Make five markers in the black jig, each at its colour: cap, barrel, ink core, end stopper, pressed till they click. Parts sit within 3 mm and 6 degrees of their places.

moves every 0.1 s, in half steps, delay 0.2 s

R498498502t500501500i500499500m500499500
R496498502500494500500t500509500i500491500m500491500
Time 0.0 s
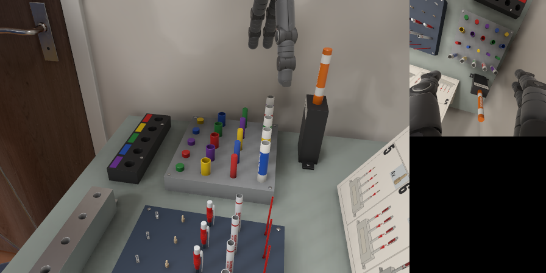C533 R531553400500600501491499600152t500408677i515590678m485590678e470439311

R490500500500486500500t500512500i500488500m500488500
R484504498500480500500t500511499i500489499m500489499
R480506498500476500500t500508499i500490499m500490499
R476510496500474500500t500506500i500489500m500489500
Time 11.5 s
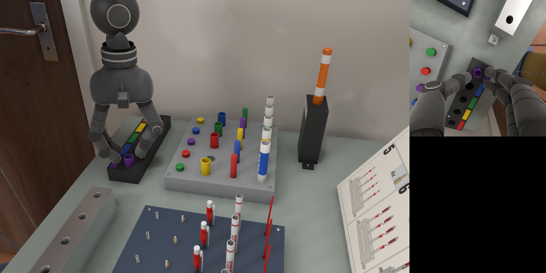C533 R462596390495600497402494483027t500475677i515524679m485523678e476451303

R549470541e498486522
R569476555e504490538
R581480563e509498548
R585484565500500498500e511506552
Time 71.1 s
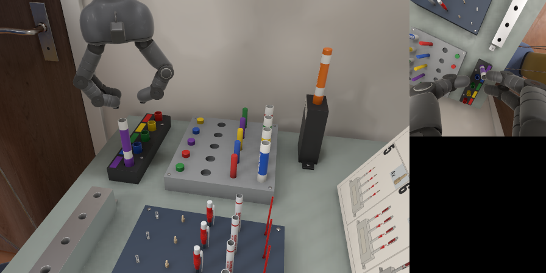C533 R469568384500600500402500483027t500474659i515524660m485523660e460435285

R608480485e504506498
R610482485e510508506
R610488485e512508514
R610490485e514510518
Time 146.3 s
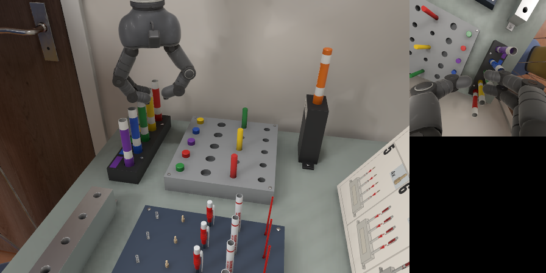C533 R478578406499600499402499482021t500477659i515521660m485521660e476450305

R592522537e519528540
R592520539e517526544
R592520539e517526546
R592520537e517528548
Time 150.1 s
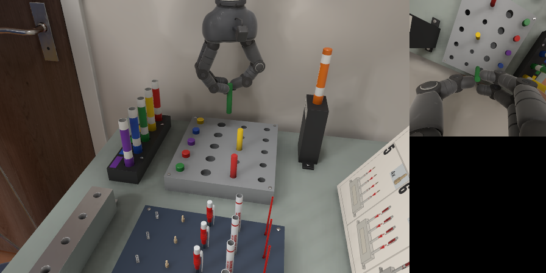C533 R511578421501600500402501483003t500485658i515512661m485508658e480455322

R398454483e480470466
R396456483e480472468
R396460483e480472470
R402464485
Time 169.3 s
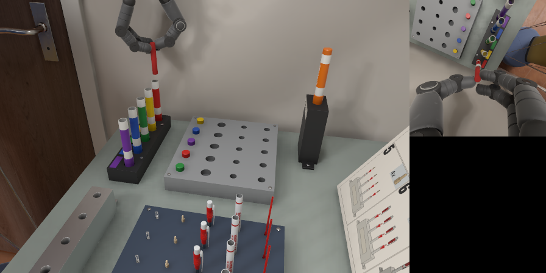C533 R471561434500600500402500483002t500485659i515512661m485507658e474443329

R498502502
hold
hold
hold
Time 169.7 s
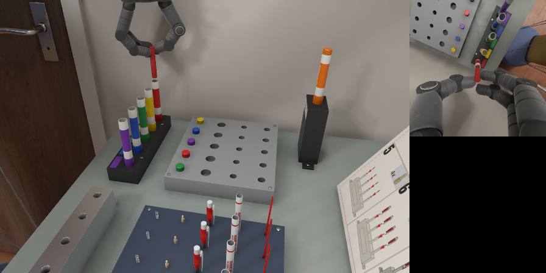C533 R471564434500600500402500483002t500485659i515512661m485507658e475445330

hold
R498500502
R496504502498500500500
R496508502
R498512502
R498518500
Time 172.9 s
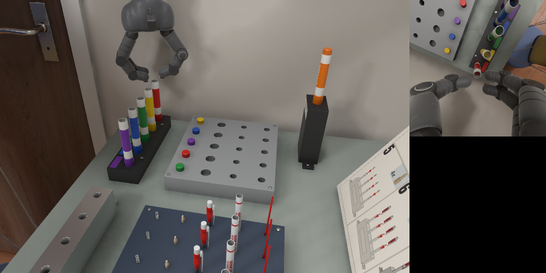C533 R471578434500600499402500483022t500477659i515521660m485521660e480453334

R551488433e493492432
R553496431
R547500441
R539512450
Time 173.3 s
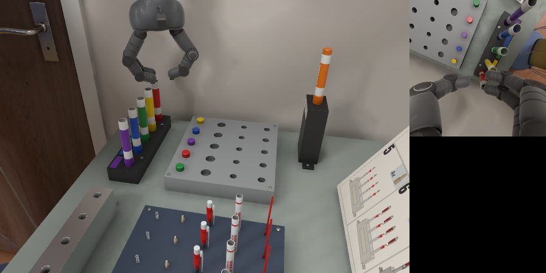C533 R478575424500600499402499483026t500475659i515524660m485523660e479451323

R533522458
R526536464
R522546468
R518558476e514536486
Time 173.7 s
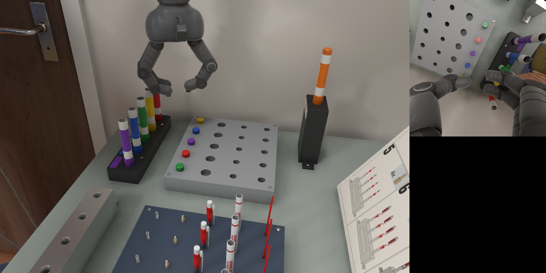C533 R487578413499600500402499482026t500475659i515524660m485523660e479453312

R514570482e518542494
R508574490e520548498
R502572494
R500556498
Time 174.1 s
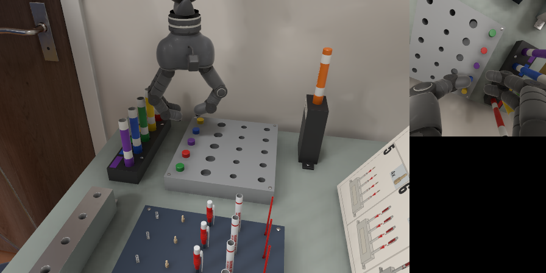C533 R492590407499600499402499483026t500475659i515524660m485523660e481461309

R498538500
R498518502
R498506502
hold
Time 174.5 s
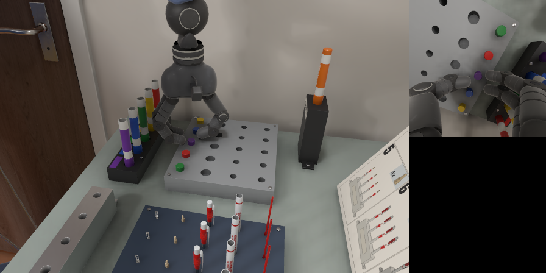C533 R493603406499600499402499483026t500475659i515524660m485523660e485469310

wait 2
Rt500506500i500495500m500495500
hold
Ri500495500m500495500
Rt500503500i500495500m500495500
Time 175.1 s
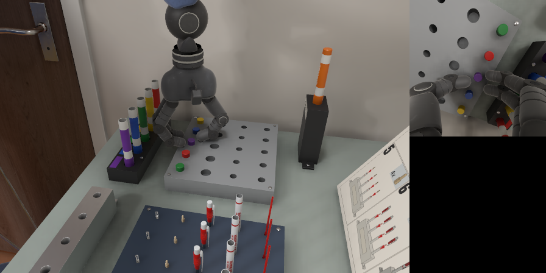C533 R493604406500600499402500483023t500476659i515523660m485522660e485470310

Ri500495500m500495500
Rt500503500i500495500m500495500
Rt500499500i500499500m500495500
Rm500495500
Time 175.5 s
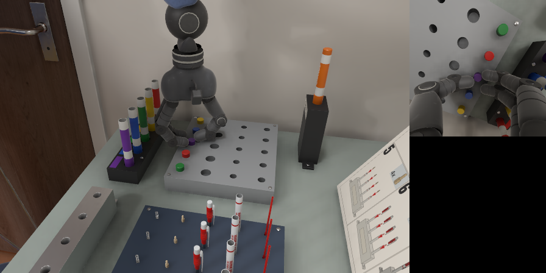C533 R493604406500600499402500483012t500482659i515516660m485516660e485470310

Rm500495500
Rt500501500m500499500
Rt500503499i500498499m500500499
Ri500497499m500500499
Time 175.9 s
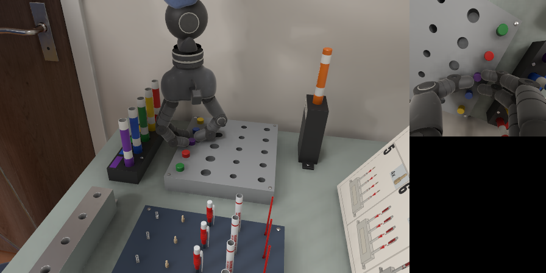C533 R492604406500600499402500483009t500481659i515516660m485510660e485470310

R498488502
R498472502t500503499i500496499m500499500
R496452500
R492434498e482460482
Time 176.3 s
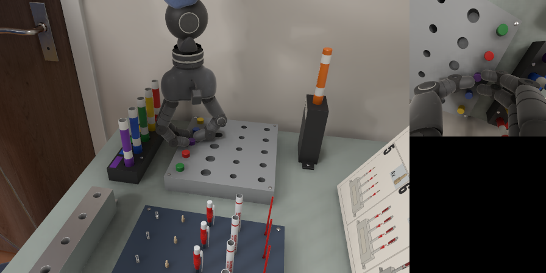C533 R492603406500600499402500483007t500482658i515515660m485509659e485469310

R486426494i500496498m500499500e478454480
R480428492500500500500e478456476
R470436486e478462472
R460444481t500503498e478466468
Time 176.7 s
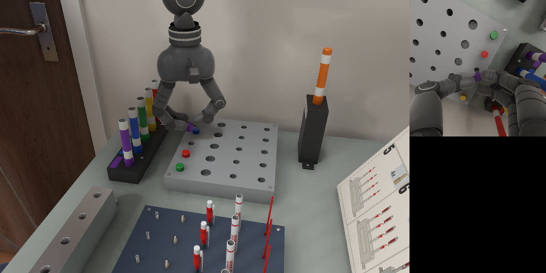C533 R491591406500600500402500483006t500483659i515515661m485508659e481461307

R450450477t500504498i500495498e478472464
R444456473m500499499e478476462
R434464465t500505498i500494497e477478458
R425468459e475478452
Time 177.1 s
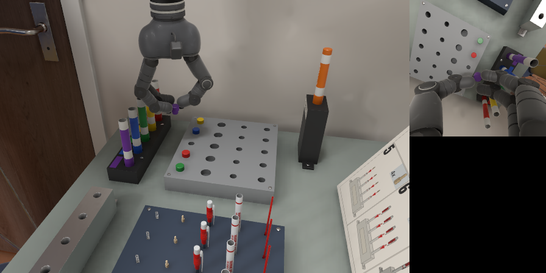C533 R484579401500600500402500483006t500483659i515515661m485508659e476453300

R421474459m500498499e479484454
R428486465i500493497e484492462
R448500475e492502474
R470514488e502512486
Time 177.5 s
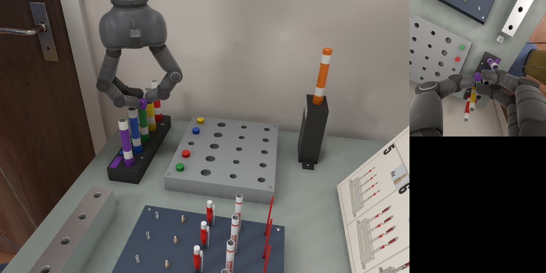C533 R469573393501600500402501483005t500483659i515515661m485507658e471448292

R486518496e508514492
hold
R496502500500500500500
hold
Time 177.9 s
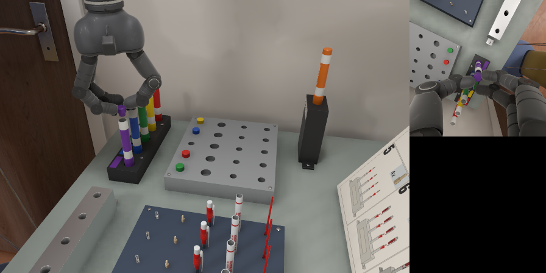C533 R462575389500600500402500483004t500484659i515515661m485506658e471449289

hold
hold
R498500504
R498504504
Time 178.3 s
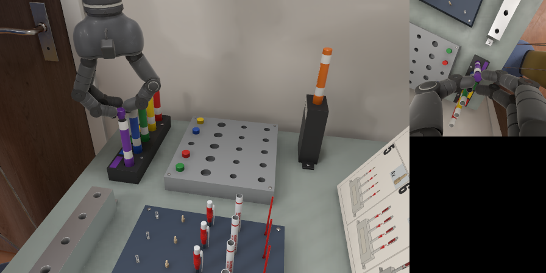C533 R461575389500600500402500483004t500484659i515515661m485506658e471449289

R498508502
R498512502
R498512502
R498508502
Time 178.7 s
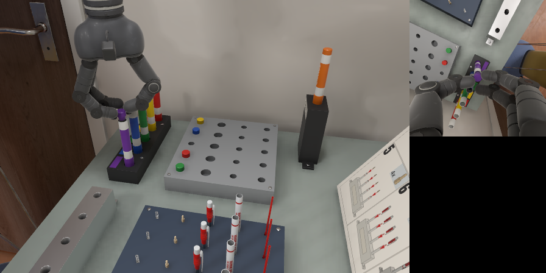C533 R461577389500600500402500483004t500484659i515515661m485506658e471450289

R498504502
hold
hold
R498498500t500502499i500496498
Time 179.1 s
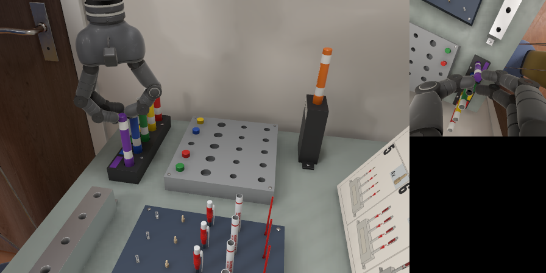C533 R461579389500600500402500483004t500484659i515515661m485506658e472451290

Rt500501500i500499500
Rt500498500i500502500m500502500
R496494502t500497500i500503500m500503500
R494486502t500496500i500504500m500505500
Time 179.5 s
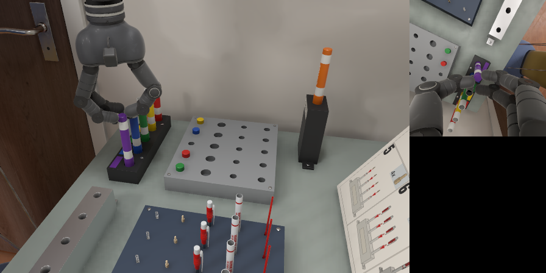C533 R462579389500600500402500483005t500483659i515516661m485506658e472451290

R492478500t500493500i500507500m500513501
R486478494m500514502
R478482490m500511502
R476492488i500501499m500506501
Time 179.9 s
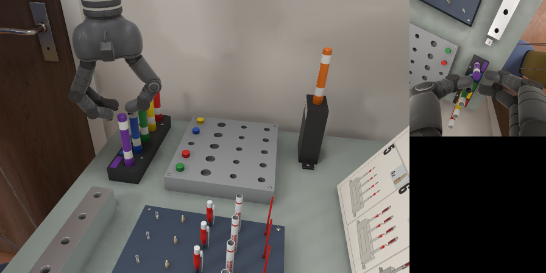C533 R461576389500600500402500483018t500477659i515521661m485515658e471450289

R480502490
R488510496
R496516500e504508498
R500518502
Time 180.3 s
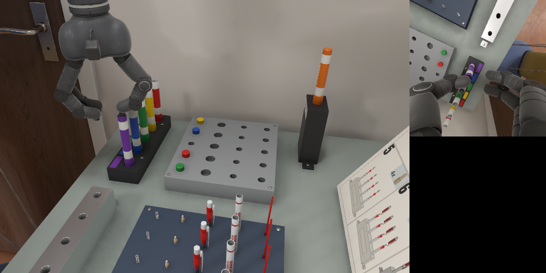C533 R456575386500600500402500483026t500475659i515523660m485523660e470449286

R502518502
R500522502
R500522502t500497504
R498520502t500495506
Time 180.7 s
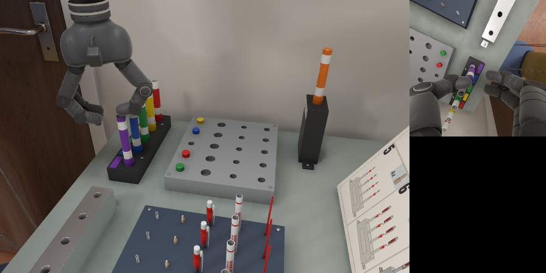C533 R457578386501600500402501483023t500478655i515523660m485523660e471450287

Rt500494508
R496518500t500493509
Rt500492510
R496514500t500491511
R494498500t500490511
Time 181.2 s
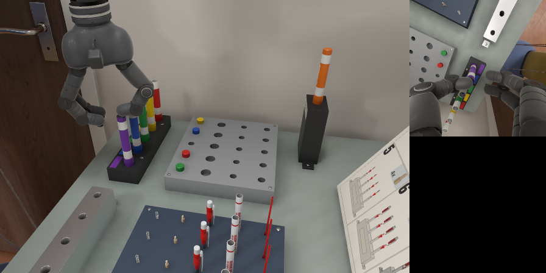C533 R458578386502600500402502483022t500479653i515523660m485523660e471451287

R496482502t500490511
R502474508t500491509
R512472514
R532482530t500501498e502492518
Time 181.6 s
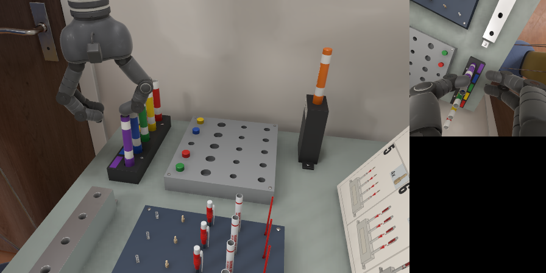C533 R458575386501600500402501483029t500472663i515523660m485523660e470449287

R551496549t500506494
R569510563t500506494
R577518567
R577522567e529522560
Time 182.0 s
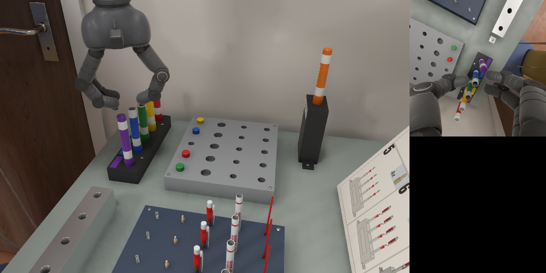C533 R466573394500600500402500483028t500472661i515523660m485523660e471448291

R573526565e527522562
R567528559e525526556
R559534553e523532550
R549540545e523536544
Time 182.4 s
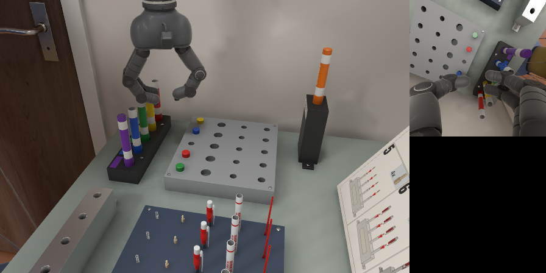C533 R482579407499600499402499483026t500475659i515523660m485523660e477452305

R538544536e522536538
R528550526e522540530
R520554520e520540524
R512558512
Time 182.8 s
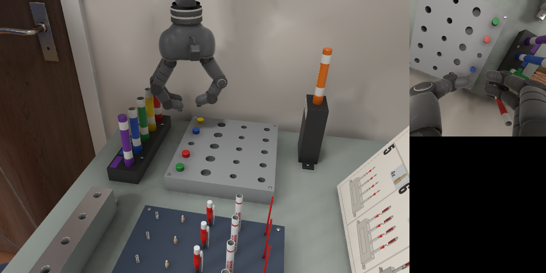C533 R492588416499600499402499483026t500475659i515523660m485523660e481458315

R502558506
R498550504
R498534502
R498518502
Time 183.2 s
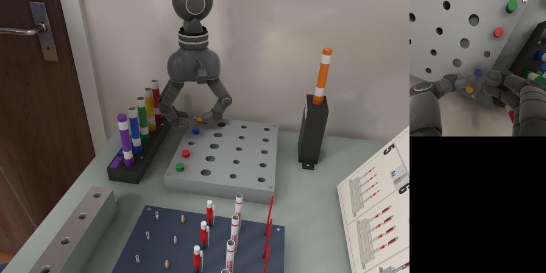C533 R495600418500600500402499483026t500475659i515523660m485523660e485467320

R498506500
hold
hold
R498498502
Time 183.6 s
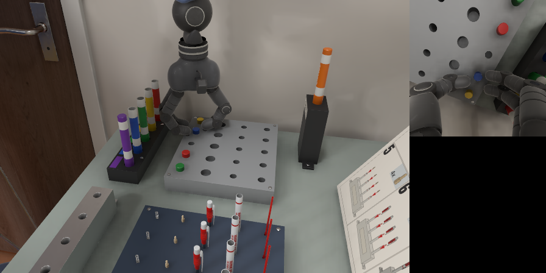C533 R495604418500600500402500483026t500475659i515523660m485523660e487470320

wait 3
Rt500504499i500495500m500495500
hold
Rt500504500i500495500
Rt500503500i500495500m500495500
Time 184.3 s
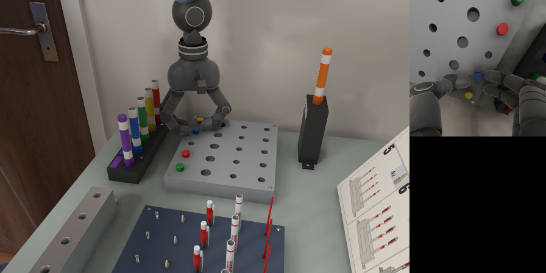C533 R495604418500600500402500483022t500477659i515521660m485521660e487470320

Rt500503500i500495500
Rt500503500i500495500m500495500
Rt500504500i500499500m500495500
Rt500504500i500501500m500495500
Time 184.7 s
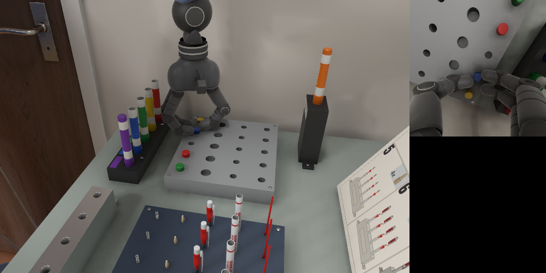C533 R495604418500600500402500483012t500481658i515515660m485516660e487470320

Rt500499500m500495501
Rm500495500
Rt500501499i500498499m500500499
Rt500504498i500497498m500500498
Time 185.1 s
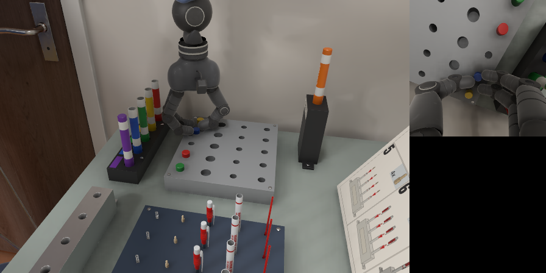C533 R495604418500600500402500483009t500482659i515516661m485510660e487470320

Rt500506497i500495498m500500498
Rt500505498m500499499
R498488500
R498472500i500495498m500499500
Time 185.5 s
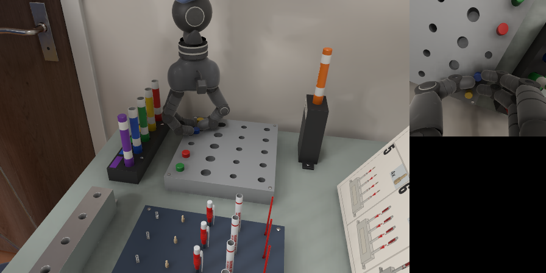C533 R495604418500600500402500483006t500484658i515516660m485509658e487470320

R496452500t500504498i500494498e488470492
R492434500m500499500e482456490
R486426498
R478428492
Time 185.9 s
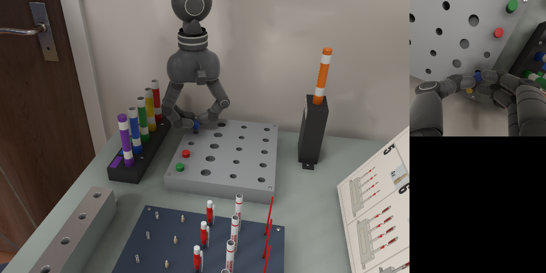C533 R495597417500600500402500483005t500484658i515516660m485508658e485467319

R470438486
R462444480
R452450477
R442456473
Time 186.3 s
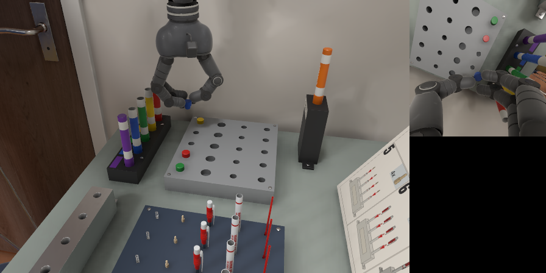C533 R490583415500600500402500483005t500484658i515516660m485507658e481457315

R434462467e480472462
R423466459e477472458
R421474459e481480458
R428488463e486492464
